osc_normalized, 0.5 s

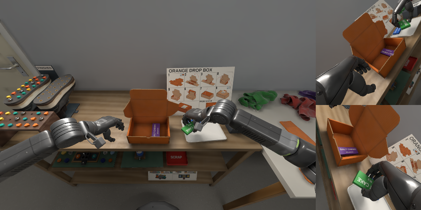R 466 -164 895, 2 -3 -100, 81 59 0, 39, tips 15 19 124, 21 73 125, 4 74 125, -13 73 122, -28 70 109. L 408 191 919, 12 -14 -98, -89 43 -17, 45, tips 15 -17 124, 21 -77 126, 4 -77 126, -12 -78 122, -28 -80 109. Base. Head 0 42. Camera 88 0 1408, 73 0 -69, 0 -100 0

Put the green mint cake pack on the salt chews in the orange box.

[-0.007, 0.352, 0.058, 0.007, -0.004, 0.586, 0.50, 0.000, 0.000, 0.000, 0.000, 0.000, 0.000, 0.000, 0.000, 0.000, 0.000, 0.000, 0.000, 0.000, 0.000, 0.000, 0.000, 0.000, 0.000, 0.000, 0.000, 0.000, 0.06, 0.000, 0.000, 0.000, 0.000, 0.000, 0.000, 0.000, 0.000, 0.000, 0.000, 0.000, 0.000, 0.000, 0.000, 0.000, 0.000, 0.000, 0.000, 0.000, 0.000]
